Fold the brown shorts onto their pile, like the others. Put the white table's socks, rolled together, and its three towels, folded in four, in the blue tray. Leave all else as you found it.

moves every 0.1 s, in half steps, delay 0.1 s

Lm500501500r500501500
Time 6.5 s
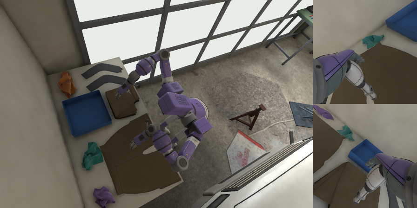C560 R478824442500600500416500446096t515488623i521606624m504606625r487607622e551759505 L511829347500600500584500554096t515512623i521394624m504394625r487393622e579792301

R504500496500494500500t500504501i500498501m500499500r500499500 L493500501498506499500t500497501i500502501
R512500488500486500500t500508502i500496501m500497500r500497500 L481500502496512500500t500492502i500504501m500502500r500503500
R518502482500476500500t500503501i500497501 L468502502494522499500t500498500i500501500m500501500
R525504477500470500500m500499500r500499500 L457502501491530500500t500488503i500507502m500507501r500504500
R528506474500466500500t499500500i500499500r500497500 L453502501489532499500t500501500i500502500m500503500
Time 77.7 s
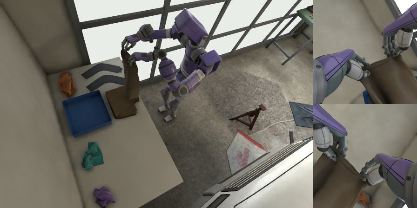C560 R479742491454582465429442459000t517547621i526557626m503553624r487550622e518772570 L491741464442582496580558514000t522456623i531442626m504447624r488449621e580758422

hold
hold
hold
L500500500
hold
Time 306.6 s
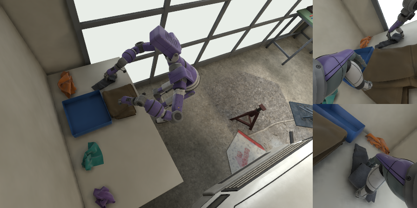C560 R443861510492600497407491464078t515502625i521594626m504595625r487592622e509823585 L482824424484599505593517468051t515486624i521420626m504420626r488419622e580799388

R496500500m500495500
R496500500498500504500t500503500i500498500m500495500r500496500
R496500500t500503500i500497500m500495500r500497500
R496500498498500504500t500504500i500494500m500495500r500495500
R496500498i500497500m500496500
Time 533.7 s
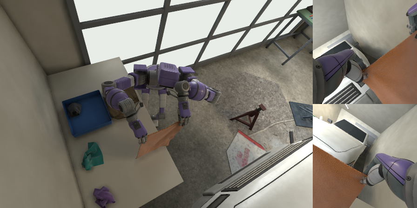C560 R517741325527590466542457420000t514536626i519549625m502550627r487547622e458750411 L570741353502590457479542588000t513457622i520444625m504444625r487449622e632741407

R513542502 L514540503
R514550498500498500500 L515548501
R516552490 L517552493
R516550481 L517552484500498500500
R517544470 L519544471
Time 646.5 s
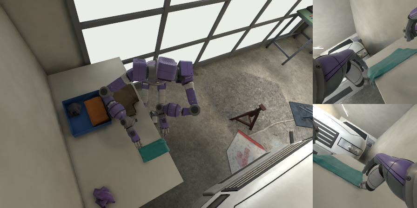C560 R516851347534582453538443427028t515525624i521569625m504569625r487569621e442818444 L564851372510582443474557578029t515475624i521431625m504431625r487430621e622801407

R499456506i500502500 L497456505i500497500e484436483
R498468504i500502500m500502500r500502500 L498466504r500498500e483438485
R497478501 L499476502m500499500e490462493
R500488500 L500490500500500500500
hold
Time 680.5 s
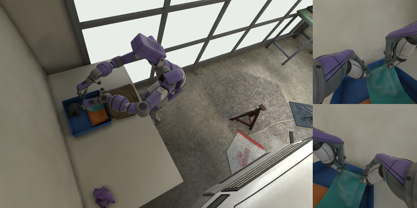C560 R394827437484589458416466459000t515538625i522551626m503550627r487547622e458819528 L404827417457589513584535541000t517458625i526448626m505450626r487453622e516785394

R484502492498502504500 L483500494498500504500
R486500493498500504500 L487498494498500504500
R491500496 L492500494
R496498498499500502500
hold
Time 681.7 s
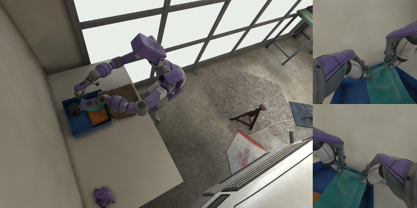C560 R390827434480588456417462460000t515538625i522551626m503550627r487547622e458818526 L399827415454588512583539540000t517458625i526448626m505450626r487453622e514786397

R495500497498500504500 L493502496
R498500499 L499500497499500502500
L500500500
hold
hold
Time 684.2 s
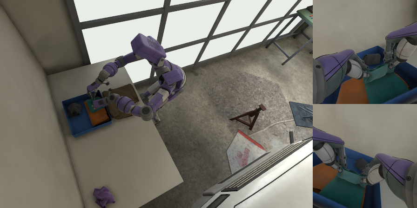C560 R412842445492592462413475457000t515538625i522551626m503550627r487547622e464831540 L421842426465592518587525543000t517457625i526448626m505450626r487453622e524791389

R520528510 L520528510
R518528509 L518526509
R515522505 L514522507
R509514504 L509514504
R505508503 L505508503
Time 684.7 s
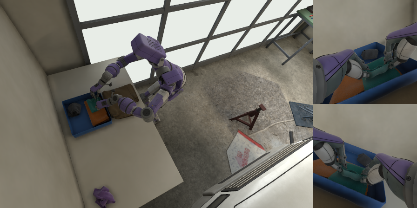C560 R417848448493592462413476457000t515538625i522551626m503550627r487547622e468835543 L426848428465592518587525543000t517457625i526448626m505450626r487453622e526795388

R502502501
hold
hold
hold
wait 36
R504502502496500509500 L504502502496500507500
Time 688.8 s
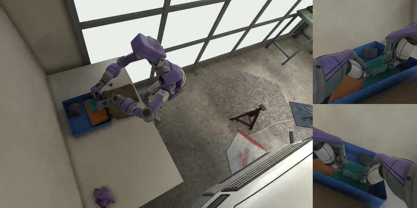C560 R418849448493592462413476457000t515538625i522551626m503550627r487547622e468835544 L427849429465592518587524543000t517457625i526448626m505450626r487453622e526796388

R508504502492500516500 L508504502492500516500
R512508504492500521500 L512506504489502522500
R509506504492502521500 L511506505490502520500
R505504503493502514500 L507506504494500513500
L502502501
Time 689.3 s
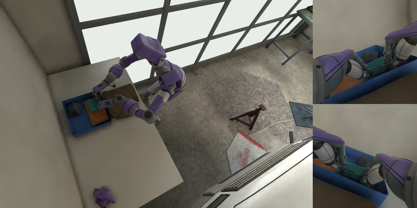C560 R419850449480588456417461460000t515538625i522551626m503550627r487547622e473839547 L429850429453588512583539540000t517457625i526448626m505450626r487453622e530801387

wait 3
Rt503530487i497484493 Lt501473488
Rt502522491i498489495m502493495r500502500 Lt500481492i494513495m500506497r500499500
R499500502t501506497i498501498m501504498r500508500 Lt499497497i495502498m500497498r500492500
Rt500503499i499500499m501502498r500505500 L499498502t498500499i496500499m500498499r500495500
R499498502501498498500t500496499i499505499m500506498r500508500 L499496502t499505499i497495499m500492500r500492500
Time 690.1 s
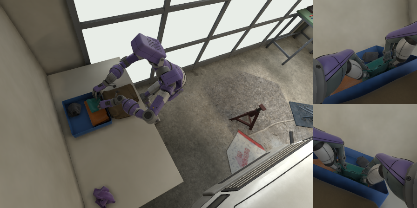C560 R419850448478587456418459460000t515539625i522553626m504553627r487550622e474840548 L429850429452587511582540540000t516459625i524448626m504450625r487450622e530803388

R502494501501498494500t500489499i499511499m500511498r500511500 L502492501502500496500t501510499i498485498m500487500r500492499
R502482501504500487500t500488499i499512499m500511499r500509500 L502480501505500489500t502512499i498482498m500488500r500492500e491466496
R504468502510500480500t500497500i500503500m500502500r500502500 L502468501507500481500t501502500i500496500m500499500r500498500
R502458501512500481500t500498501i500501501m500501501r500503500 L502458501508500479500t500502500i500499501m500499500r500495500
R502456501512500486500t500497501i500502501m500503501r500505500 L502456501507500481500t500503500i501499500m500497500r500493500
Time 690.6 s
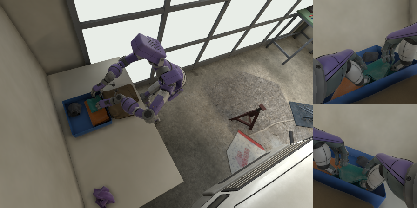C560 R420847449486590458415468459020t515529624i521565625m504564624r487562622e471837547 L429846429458590514585533541020t515470624i520434625m504437625r487439621e529797387

R499456502511502492500t500497500 L503456499503500486500i500497500
R498456504508502497500e474470485 L502458496495498491500
R496458504509502500500t500497500i500503500m500503500r500504500 L503458495492498494500t500504500i500497500m500496500r500497500
R495460506508502502500t500498500m500502500r500502500 L503458490494498495500i500497500r500497500
R494460508508502502500t500495500i500505500m500504500r500505500 L502458487494498495500t500505500i500496500m500495500r500496500e498464499
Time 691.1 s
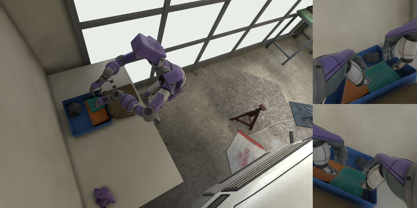C560 R419835450492594468412478458027t515526624i521568626m504568625r487569622e463828541 L430834429469594513588523542027t515474624i521432625m504432625r487431621e527786386

R490460511508502502500t500498500i500502500m500502500r500502500 L503460486494498495500i500497500r500497500e497464501
R488460512508500502500t500495500i500505500m500505500r500505500 L503462486494498495500t500504500i500496500m500496500r500496500
R488460512508500502500t500498500i500502500m500502500r500502500 L502462483494498495500
R490472511506502501500t500496500i500504500m500504500r500503500 L501472485t500503500i500497500m500497500r500497500
R494482508504502500500i500502500m500502500 L499482488497500496500
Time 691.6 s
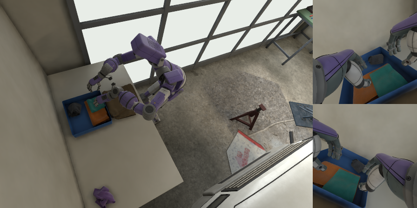C560 R417825453490596474412479457037t515521624i521573626m504573625r487574622e459823540 L431825425473596508588521543038t515479624i521427625m504426625r487426621e527779386

L499492493
hold
hold
B500501500
B501503500
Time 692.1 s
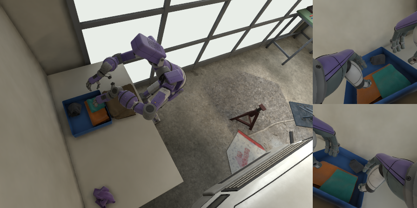C560 R416823454490596476412480457041t514519624i521575626m504575626r487575622e458821539 L431823423474596507588520542041t515481624i521425625m504425625r487425621e527778386

L502500501 B501505501
B502508502
B503510502
B504513502
B504516503
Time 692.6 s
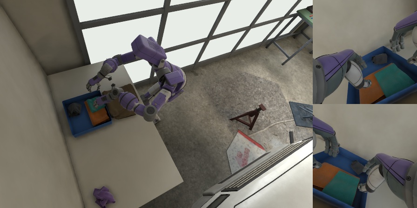C560 R417823450490596476412480457041t514519624i521575626m504575626r487575622e459821535 L432823419474596507588521543041t515481624i521425625m504425625r487425621e528777383

B505519504
B506521504
B506523504
R498500499 B507526505
B507528506
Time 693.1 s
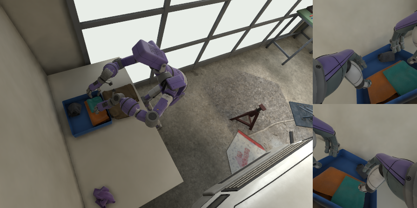C560 R420823435490596475413480455041t514519624i521575626m504575626r487575622e461821521 L436823405474596506587520544041t515481624i521425625m504425625r487425621e533778370

B508530506
B508531506
B509534506
B509535506
B510537507
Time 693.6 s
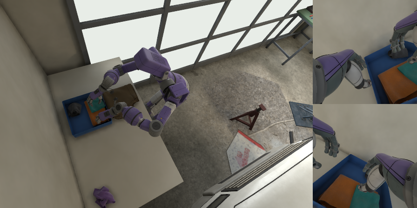C560 R425823417491596475414480454041t514519624i521575626m504575626r487575622e463821506 L441823387474596506586520546041t515481624i521425625m504425625r487425621e538777356

B510538507
L499500497 B511538507
B511540508
B511541508
B511541508
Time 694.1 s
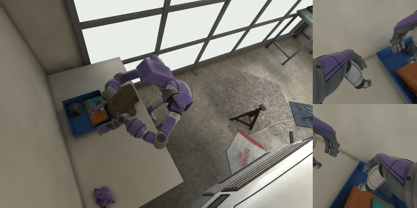C560 R431823393491596475415480451041t514519624i521575626m504575626r487575622e467821483 L448823363474596505585520548041t515481624i521425625m504425625r487425621e546777335

B511542508
B511541508
B511542508
B511541508
B511542508
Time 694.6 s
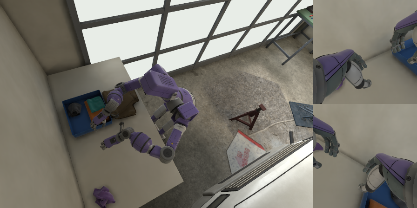C560 R439823367492596475416480449041t514519624i521575626m504575626r487575622e472821458 L457823338474596505584520551041t515481624i521425625m504425625r487425621e555777313

B511541507
B510541507
B510539507
B510538508
B510537507
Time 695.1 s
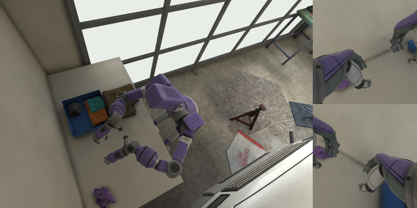C560 R448823343493596475418480447041t514519624i521575626m504575626r487575622e478821434 L466823314474596504582520553041t515481624i521425625m504425625r487425621e565777291

B510536507
B509533506
B509532506
B508530506
B508529506
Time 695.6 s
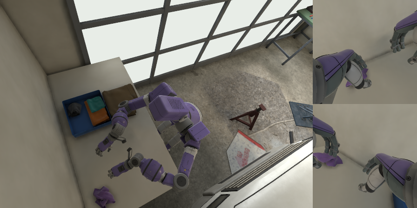C560 R455823322493596474419480445041t514519624i521575626m504575626r487575622e483821414 L474823294474596503581520555041t515481624i521425625m504425625r487425621e574777273

B507527505
B506524504
B505521504
B505519504
B505517503
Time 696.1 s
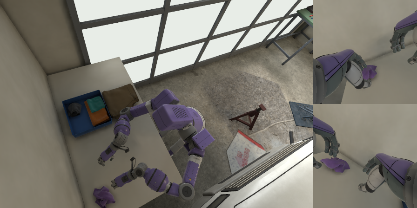C560 R461823307494596474420480443041t514519624i521575626m504575626r487575622e488821399 L481823279473596503580520556041t515481624i521425625m504425625r487425621e581777259

B504515503
B503511502
B502508502
B502506501
hold
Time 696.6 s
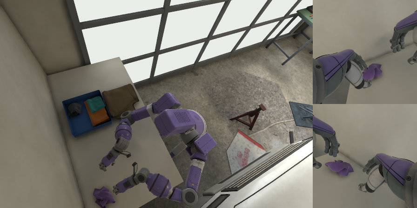C560 R464823300494596474421480443041t514519624i521575626m504575626r487575622e490821391 L484823272473596503580520557041t515481624i521425625m504425625r487425621e585777252

hold
hold
hold
hold
hold
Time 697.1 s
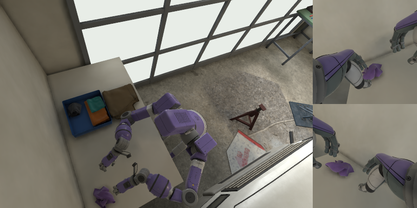C560 R464823299494596474421480443041t514519624i521575626m504575626r487575622e490821390 L484823272474596502580520557041t515481624i521425625m504425625r487425621e585777251

L486502497498500499500
L471506495498502499500
L458512490496502498500
L449516486495502497500t500499500
L446518487495502497500t500500501
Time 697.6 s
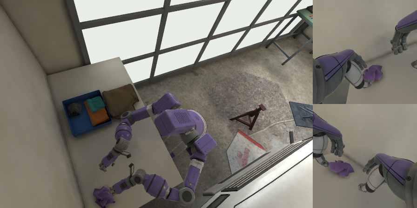C560 R464823299494596474421480443041t514519624i521575626m504575626r487575622e490821390 L477824270475597501581520556041t515481624i521425625m504425625r487425621e581778253

L448520488495504497500
L448524488493504496500e455506527
L450528489493504496500t500499500e455510529
L452530489494502499500t500500499m500501500e459512529
L454536489493502496500
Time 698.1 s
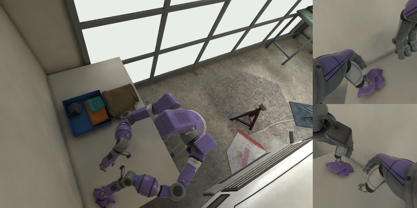C560 R464823299494596474421480443041t514519624i521575626m504575626r487575622e490821390 L463832266478598496583520552041t515481624i521425625m504425625r487425621e567781261

L459538489493504496500
L462542492493504496500t500501500i500499500r500501500
L468548493493504496500t501496500i500502500m500501500
L474550494493504496500t500500501i500501500m500500501
L480554495497502496500t500495500i500503500m500502500
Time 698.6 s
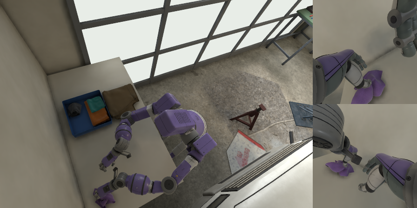C560 R464823299494596474421480443041t514519624i521575626m504575626r487575622e490821390 L454842264482598492586520548038t515480624i521426625m504426625r487425621e559786269

L485554495500500496500t500501500i500499500m500499500
L488556496503500495500i500499500m500499500
L490556497503500495500m500499500
L494544499502500496500
L497528501501500498500
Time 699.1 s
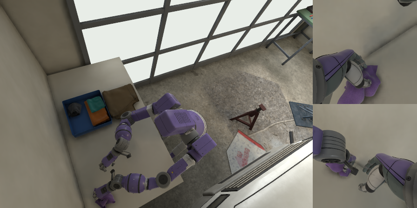C560 R464823299494596474421480443041t514519624i521575626m504575626r487575622e490821390 L451856263487599493587515547039t515480624i521426625m504425625r487425621e553795277

L500514500
hold
hold
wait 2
L500502500501498498500
L498504499
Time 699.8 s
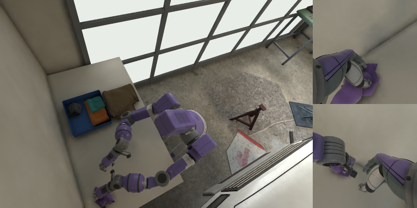C560 R464823299494596474421480443041t514519624i521575626m504575626r487575622e490821390 L451859263487599493587514548040t515480624i521426625m504426625r487425621e551797279

hold
L501504498
L500506500
L500506500
L498506499
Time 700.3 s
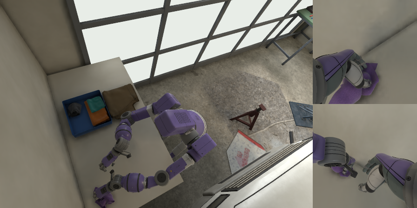C560 R464823299494596474421480443041t514519624i521575626m504575626r487575622e490821390 L451860263488599493587514548040t515480624i521426625m504426625r487425621e551798280

Lt500499500m500501500r500501500
L500506500t500498500i500501500r500505500
L500506500t501488498i500506499m500504499
Lt502479495i500512498m500506498r500504500
Lt502478494i500513497m500507498r500503500
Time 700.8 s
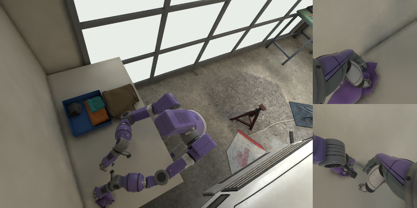C560 R464823299494596474421480443041t514519624i521575626m504575626r487575622e490821390 L450861263488599493587514548034t515476624i521428625m504427625r487429622e551798281

Lt501489497i500507499m500505499r500504500
L500502500t500501501i500501500m500503500r500504500
L500504500t499507503i500497501m500501501r500504500
L498504499t499508503i500497501r500504500
L498504499t499507503i500497502m500500501
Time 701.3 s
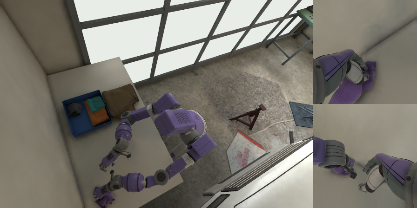C560 R464823299494596474421480443041t514519624i521575626m504575626r487575622e490821390 L450861263488599493587514548010t516461621i521438623m504434624r487435622e550799281

L500506500t499506502
L500508500r500502500
Lm500501500
Lt500506501i500499500m500500501r501500500
L503506499t500508502i500497500m500498500r500496500
